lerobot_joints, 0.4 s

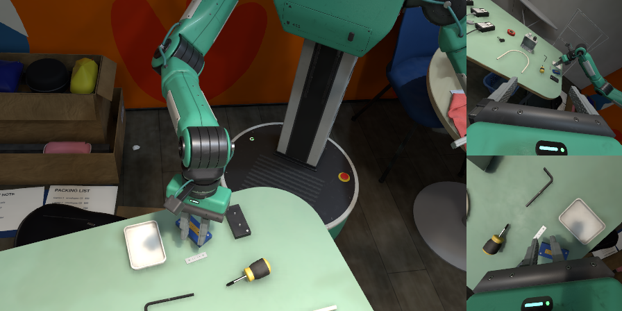R joints 65 4 -48 61 -140 94 30, 779 -31 59, 26 6 -97, 15 -99 -2, 24. L joints 16 46 24 118 -89 81 1, 541 393 259, 65 -66 -38, -54 -75 37, 110. Torso joints 607. Camera 1179 172 828, -61 -22 -76, -43 90 9
{"right_j1.pos": 65.4, "right_j2.pos": 3.9, "right_j3.pos": -47.9, "right_j4.pos": 60.5, "right_j5.pos": -140.3, "right_j6.pos": 94.2, "right_j7.pos": 30.3, "right_grip.pos": 22, "left_j1.pos": 15.6, "left_j2.pos": 45.6, "left_j3.pos": 24.3, "left_j4.pos": 117.7, "left_j5.pos": -88.6, "left_j6.pos": 80.6, "left_j7.pos": 0.6, "left_grip.pos": 100, "t1.pos": 607.0}

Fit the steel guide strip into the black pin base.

{"right_j1.pos": 68.2, "right_j2.pos": 3.8, "right_j3.pos": -53.4, "right_j4.pos": 58.6, "right_j5.pos": -138.8, "right_j6.pos": 94.9, "right_j7.pos": 49.1, "right_grip.pos": 23, "left_j1.pos": 15.7, "left_j2.pos": 45.7, "left_j3.pos": 24.3, "left_j4.pos": 117.7, "left_j5.pos": -88.6, "left_j6.pos": 80.6, "left_j7.pos": 0.7, "left_grip.pos": 100, "t1.pos": 606.2}
